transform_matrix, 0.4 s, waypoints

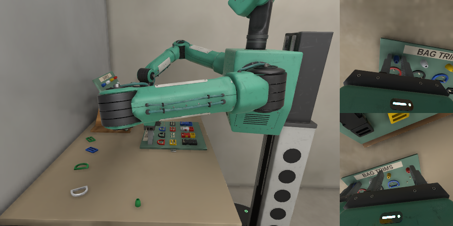R 527 -167 82, -1 0 -100, -1 -100 0, 70. L 461 21 22, 0 0 -100, 13 -99 0, 25. Base. Camera 256 856 453, 13 -94 -33, -99 -15 2
right matrix: 1.000 -0.006 -0.007 0.527 -0.006 -1.000 0.001 -0.167 -0.007 -0.001 -1.000 0.082; gripper: 0.070
left matrix: 0.991 0.134 0.001 0.461 0.134 -0.991 0.004 0.021 0.002 -0.003 -1.000 0.022; gripper: 0.025
base: 0.000 0.000 0.000

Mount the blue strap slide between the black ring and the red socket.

right matrix: 1.000 -0.015 -0.008 0.530 -0.015 -1.000 0.002 -0.163 -0.008 -0.002 -1.000 0.082
left matrix: 0.993 0.122 0.002 0.466 0.122 -0.993 0.004 0.033 0.002 -0.004 -1.000 0.049; gripper: 0.026
